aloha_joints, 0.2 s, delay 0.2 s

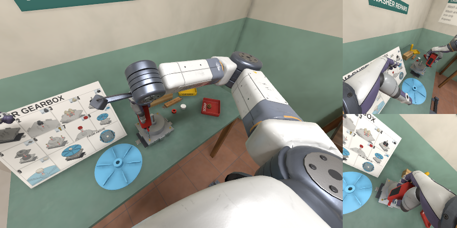R joints 87 37 -76 131 60 -102 88, 449 -84 243, -2 0 -100, 100 -1 -2, 36, tips 15 21 124, 21 71 126, 4 72 125, -13 71 122, -28 68 109. L joints 44 70 -23 99 125 -75 8, 479 279 328, -32 -66 -68, -87 49 -7, 96, tips 15 12 123, 21 -104 125, 4 -106 125, -13 -107 122, -28 -104 102. Torso joints 690. Base. Head -28 48. Camera 120 -37 599, 59 -31 -74, -47 -88 0
[0.776, 1.214, -0.406, 1.730, 2.177, -1.308, 0.142, 1.00, 0.015, 0.012, 0.123, 0.021, -0.104, 0.125, 0.004, -0.106, 0.125, -0.013, -0.107, 0.122, -0.028, -0.104, 0.102, 1.520, 0.638, -1.333, 2.289, 1.039, -1.775, 1.532, 0.38, 0.015, 0.021, 0.124, 0.021, 0.071, 0.126, 0.004, 0.072, 0.125, -0.013, 0.071, 0.122, -0.028, 0.068, 0.109, 0.690, 0.000, 0.000, 0.000, -0.489, 0.840]

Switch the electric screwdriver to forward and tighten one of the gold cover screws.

[0.775, 1.215, -0.406, 1.730, 2.177, -1.307, 0.142, 1.00, 0.015, 0.012, 0.123, 0.021, -0.106, 0.124, 0.004, -0.106, 0.125, -0.013, -0.107, 0.122, -0.028, -0.104, 0.102, 1.499, 0.637, -1.351, 2.295, 1.007, -1.768, 1.541, 0.22, 0.017, 0.054, 0.113, 0.020, 0.052, 0.120, 0.004, 0.062, 0.122, -0.012, 0.066, 0.121, -0.027, 0.069, 0.109, 0.690, 0.000, 0.000, 0.000, -0.487, 0.840]
